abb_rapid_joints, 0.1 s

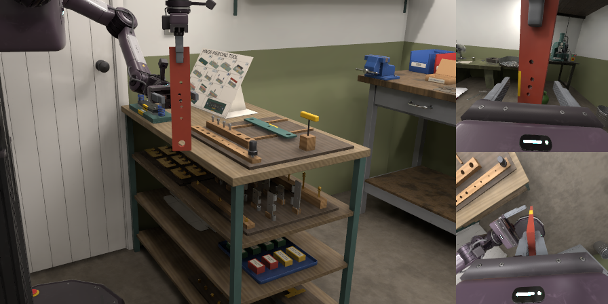R joints -44 143 51 116 -67 28 -8, 441 -179 1185, 0 0 -100, -18 -98 0, 12. L joints 64 22 -120 88 38 15 -113, 439 -170 1071, 18 -98 5, -98 -18 0, 92. Torso joints 882. Base. Camera 190 -1461 1361, 28 90 -33, 96 -29 1
T_ROB_R: MoveAbsJ [-44.5,142.9,50.9,115.6,-67.2,27.6,-7.6], vmax, fine, tool0;
T_ROB_R: g_MoveTo 12.0;
T_ROB_L: MoveAbsJ [64.0,21.8,-120.4,87.9,38.1,15.4,-112.9], vmax, fine, tool0;
T_ROB_L: g_MoveTo 91.9;
Set_torso [882.2];
Set_base [0.0,0.0,0.0];

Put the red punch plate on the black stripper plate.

T_ROB_R: MoveAbsJ [-42.5,143.2,49.4,116.2,-65.8,28.5,-26.3], vmax, fine, tool0;
T_ROB_R: g_MoveTo 0.0;
T_ROB_L: MoveAbsJ [64.0,21.8,-120.5,88.1,38.1,15.3,-113.0], vmax, fine, tool0;
Set_base [0.1,-0.1,0.0];
